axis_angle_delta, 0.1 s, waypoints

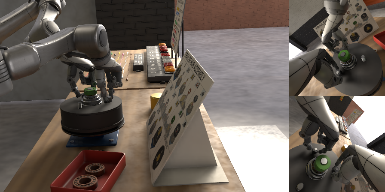R 649 6 139, 0 0 -100, 33 95 0, 13, tips 15 30 134, 17 71 135, 7 47 73, -11 44 65. L 563 54 139, 0 -1 -100, -100 -6 0, 12, tips 15 -31 134, 17 -70 135, 7 -48 73, -11 -44 65. Base. Camera 788 -1104 487, -2 95 -30, 100 1 -4

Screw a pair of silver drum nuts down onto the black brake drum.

right position: 0.2 0.1 -0.1; rotation: 0.01 0.02 1.00 28.5; gripper: 1.5; thumb: 0.0 0.0 0.0; index: 0.0 0.0 0.0; middle: 0.0 0.0 0.4; ring: 0.0 -0.1 0.6
left position: 0.0 0.0 0.0; rotation: 0.03 0.01 1.00 28.3; gripper: 1.3; thumb: 0.1 0.1 0.0; index: -0.1 -0.2 0.0; middle: -0.1 0.1 0.4; ring: 0.0 0.0 0.4
base: 0.0 0.1 0.0
